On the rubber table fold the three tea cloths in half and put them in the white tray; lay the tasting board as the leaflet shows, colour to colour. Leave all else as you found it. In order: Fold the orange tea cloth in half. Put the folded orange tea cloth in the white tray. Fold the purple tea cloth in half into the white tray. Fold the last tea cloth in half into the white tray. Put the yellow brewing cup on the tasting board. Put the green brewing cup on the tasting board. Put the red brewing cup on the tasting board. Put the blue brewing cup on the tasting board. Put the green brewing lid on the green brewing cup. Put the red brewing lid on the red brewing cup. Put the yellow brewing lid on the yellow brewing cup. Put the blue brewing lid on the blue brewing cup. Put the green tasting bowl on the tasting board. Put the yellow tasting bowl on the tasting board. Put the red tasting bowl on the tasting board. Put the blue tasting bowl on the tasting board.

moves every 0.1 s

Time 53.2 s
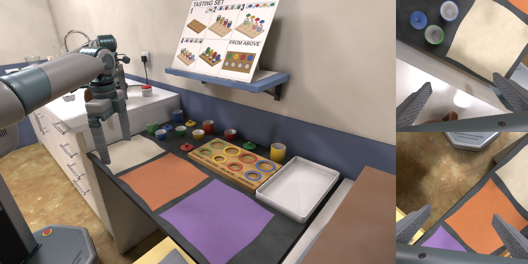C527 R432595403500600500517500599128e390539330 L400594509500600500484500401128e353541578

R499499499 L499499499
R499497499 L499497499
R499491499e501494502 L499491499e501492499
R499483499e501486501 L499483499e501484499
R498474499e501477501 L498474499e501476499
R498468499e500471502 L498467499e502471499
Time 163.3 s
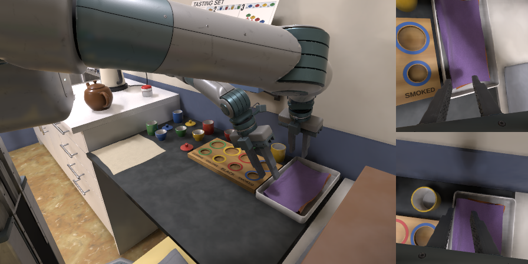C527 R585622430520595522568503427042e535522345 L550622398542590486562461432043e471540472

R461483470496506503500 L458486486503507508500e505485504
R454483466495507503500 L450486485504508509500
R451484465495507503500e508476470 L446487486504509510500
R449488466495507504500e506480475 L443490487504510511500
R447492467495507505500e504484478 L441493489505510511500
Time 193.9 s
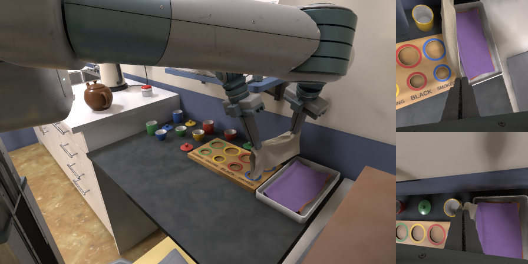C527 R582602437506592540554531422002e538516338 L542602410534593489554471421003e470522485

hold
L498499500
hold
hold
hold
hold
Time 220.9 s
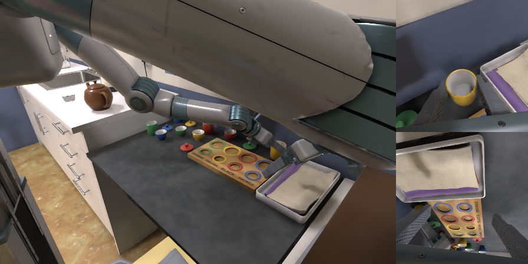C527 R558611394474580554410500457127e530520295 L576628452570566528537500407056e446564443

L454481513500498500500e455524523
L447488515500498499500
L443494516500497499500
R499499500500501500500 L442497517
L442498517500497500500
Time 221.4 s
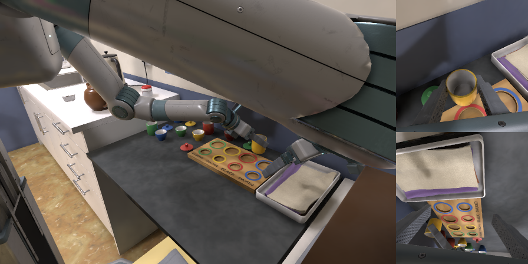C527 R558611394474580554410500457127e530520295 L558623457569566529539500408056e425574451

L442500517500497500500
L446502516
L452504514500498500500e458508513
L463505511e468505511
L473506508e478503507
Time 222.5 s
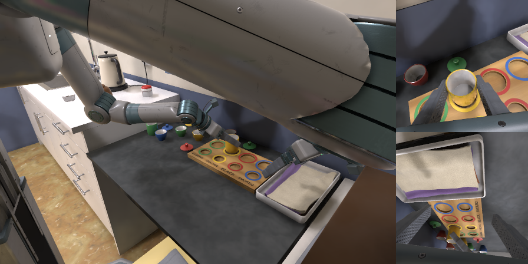C527 R558611394475580554409500458127e530520295 L532626464568566532543500410056e402579458

L499501500
L499503500
L499505500
L499506500
L499505500
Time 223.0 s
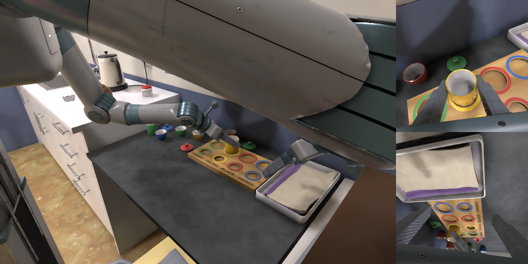C527 R558611394475580554409500458127e530520295 L532628464568566532543500410056e402579457

L499503500
L499501500
hold
hold
hold
L499499500500500500516
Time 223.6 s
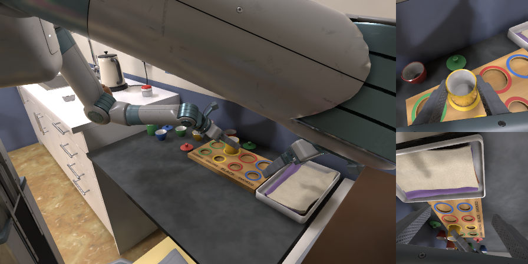C527 R558611394475580554409500458127e530520295 L532629464568566532543500410056e402579457

hold
hold
hold
L497497500
L495493498
L491486496
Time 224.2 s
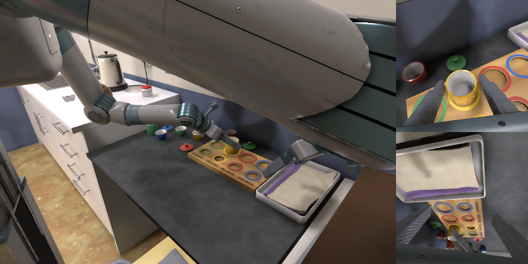C527 R558611394475580554409500458127e530520295 L531628464568566532543500410072e401579457

L487478494
L482474493
L477475494500498500500
L472480497500496500500
L466485503499493501500e479503497
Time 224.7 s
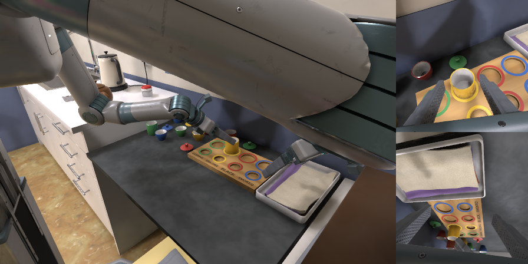C527 R558611394475580554409500458127e530520295 L525620461568566532543500410072e395580457

L460489510498490502500e475503498
L454492517498489502500e471502500
L449494524498488502500e466501502
L445495530498488502500e462499505
L443495534498488502500e460497508
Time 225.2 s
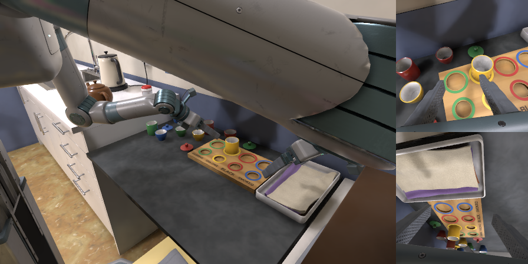C527 R558611394475580554409500458127e530520295 L508616467561569539555499417072e382581457

L442496536498488502500e459495510
L442498537498488502500e459493510
L443499537498488502500e460491510
L444499536498488502500e461490509
L446499534498488502500e464490508
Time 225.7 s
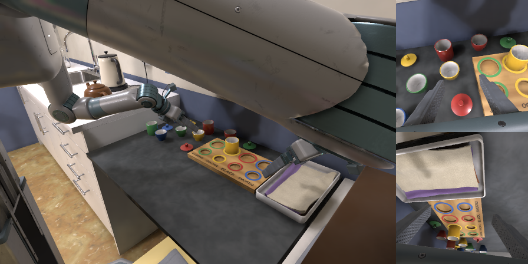C527 R558611394475580554409500458127e530520295 L483615482551572547569498428072e365578461

L448500533499489503500e466490508
L450500532499489503500e468489507
L450500532499489502500e468488507
L450501531498489502500e468487507
L450502532498489502500e469486508
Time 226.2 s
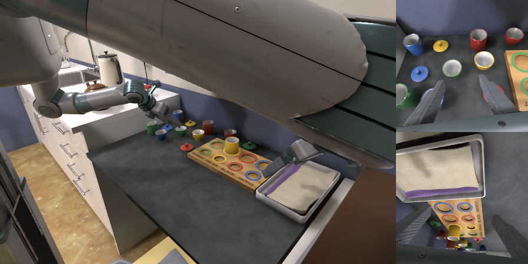C527 R558611394475580554409500458127e530520295 L465615494542574552579498438072e350573464

L451502532498489502500e470485508
L452502533498489502500
L453502532498489502500
L455503531499490502500
L459503528499491502500
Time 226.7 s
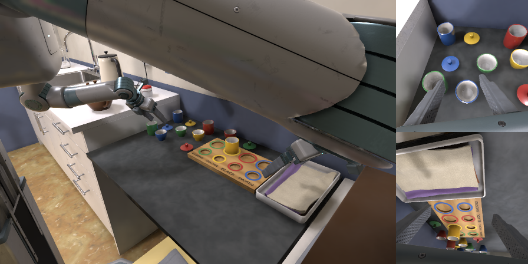C527 R558611394475580554409500458127e530520295 L445617507532577555587498451072e337567466

L465503525499492502500
L471502521499493502500e486489506
L477502516499494501500e490491506
L483501512
L488501508
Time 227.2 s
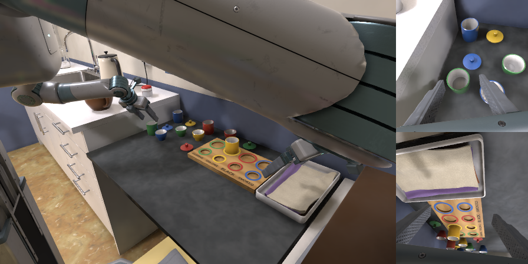C527 R558611395475580554409500458127e530520296 L433618516525579556592500460072e331562468

hold
L496500502500499500500
hold
L499499500
hold
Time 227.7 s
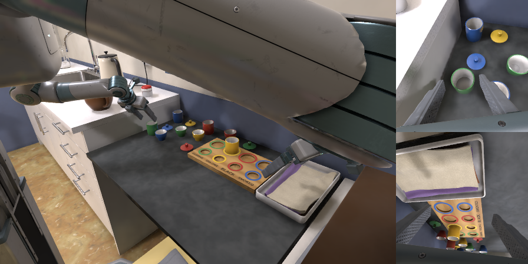C527 R558611395475580554409500458127e530520296 L431618518524579557592500461072e330561469

hold
hold
L500499499
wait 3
L501507502500500500504
L502514506
L503522510
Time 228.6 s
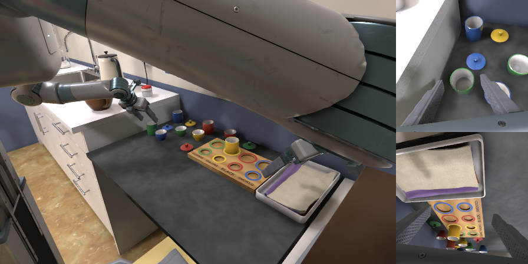C527 R558611394475580554409500458127e530520296 L431620519524579557592500461076e331562468

L504525512
L505526512
L505524511
L503519509
L501513506
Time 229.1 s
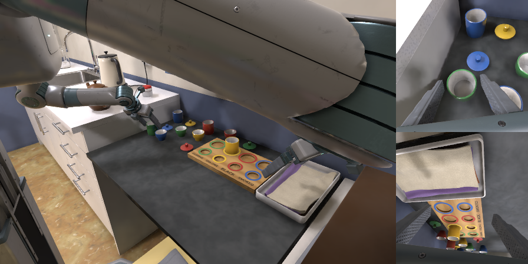C527 R558611395475580554409500458127e530520296 L433631524524579557592500461076e334564468

L501507503
L500503501
hold
hold
hold
L499499500500500500496
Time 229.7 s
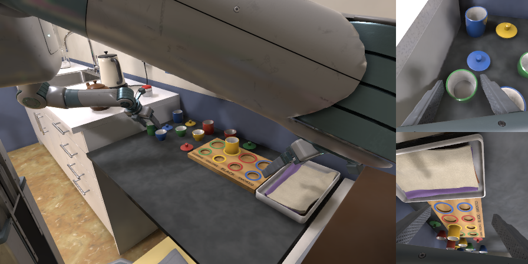C527 R558611395475580554409500458127e530520296 L433632524524579557592500461075e335565468

hold
L499499500500500500496
hold
L500499499500500500496
hold
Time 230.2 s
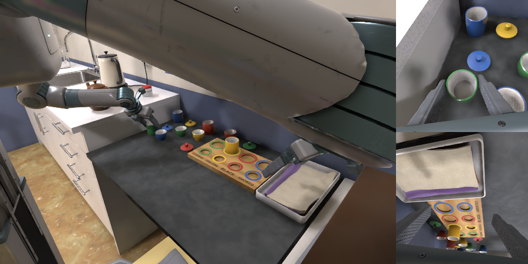C527 R558611395475580554409500458127e530520296 L433632524524579557592500461064e335565468

L500499499500500500496
hold
L499499500500500500496
hold
L499499500500500500496
hold
L499499499500500500496
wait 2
L499495499
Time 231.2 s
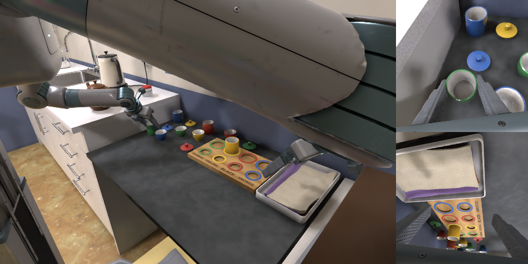C527 R558611395475580554409500458127e530520296 L433632524524579556592500461056e335565468

L499490499
L500482500e498495509
L500476499501501500505
L504469495501502500500
L508467490500503500500
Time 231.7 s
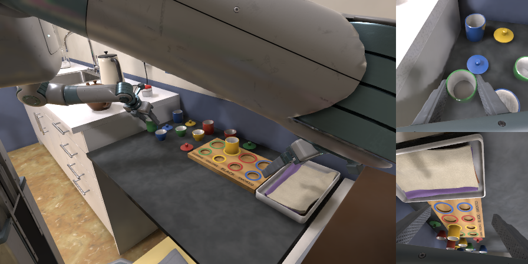C527 R558611395475580554409500458127e530520296 L434626524524579557592500461056e334563470

L516473485500506500500
L523482481500508500500
L531490477500509500500e518506506
L537494475500510500500e524510504
L543496472500510499500e531513503
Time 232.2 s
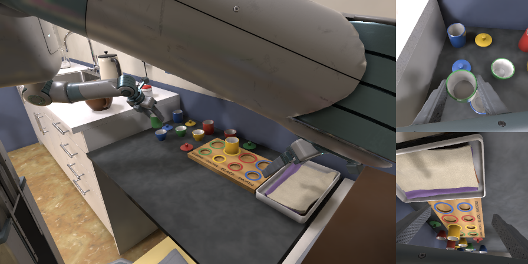C527 R558611395475580554409500458127e530520296 L444618517530579554587500451056e339564473

L547497471500510499500
L551498470500510499500
L552498470500510500500
L552498471500510500500
L550498472500510500500
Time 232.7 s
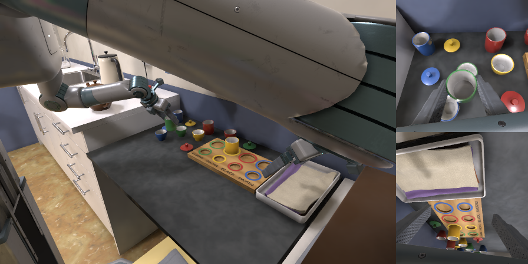C527 R558611395475580554409500458127e530520295 L464618505537579550580500440056e354571472

L549499473500510500500
L547499474500510500500e541509499
L547500475499509500500e541508499
L547501476499509499500e541507498
L547503477499508499500e541506496
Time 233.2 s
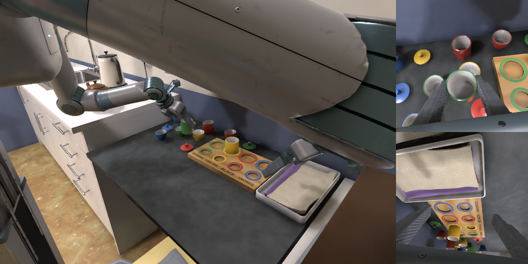C527 R558611394475580554409500458127e530520295 L482618496542579545572501431056e371575471

L546504478500508499500
L546504478500509500500
L545505478500509500500
L541505479500508500500
L537506480500507499500
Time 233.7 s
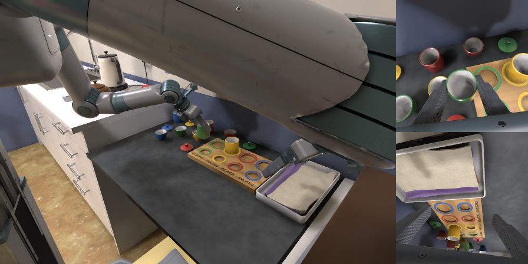C527 R558611394475580554409500458127e530520295 L503621486547579539563500422056e386577468

L532507483500505499500
L527509485500504500500
L522509487
L518508490500502500500
L513507492
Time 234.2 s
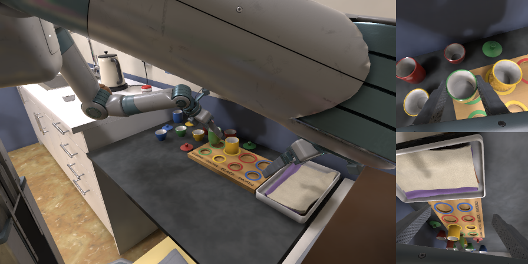C527 R558611394475580554409500458127e530520295 L514625481549579536559500419056e396578464

L509505494
L504502497500501499500
hold
hold
L499499500
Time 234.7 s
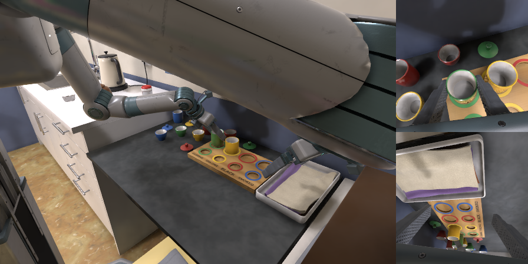C527 R558611394475580554409500458127e530520295 L517626479550579536558500418056e398578463

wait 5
L499499501
hold
hold
L499501500
L499503500
L499505500
